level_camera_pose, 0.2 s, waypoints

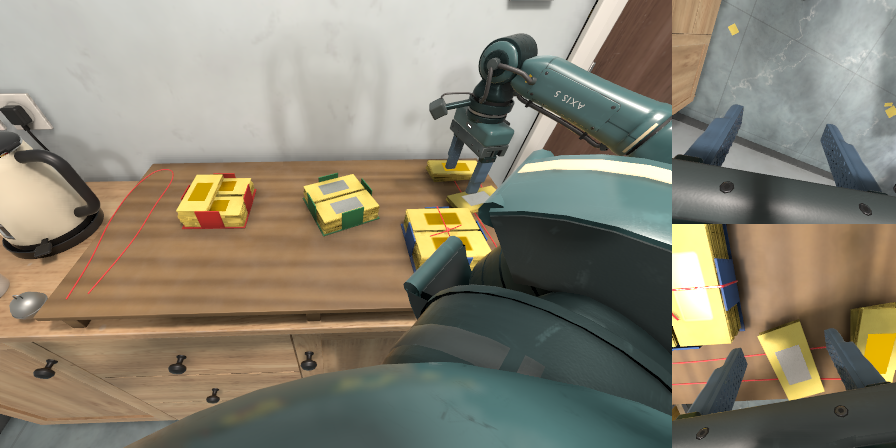R 255 333 474, -1 100 0, -19 0 98, 76. L -436 235 -208, 0 100 0, 26 0 -97, 76. Base. Head -45 45. Camera 1278, 0 71 71, 100 0 0
R564583369499600500481500598076 L391559198500600500526500403076 B500500500 E500500

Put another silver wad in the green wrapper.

R568584369499600500483500598076
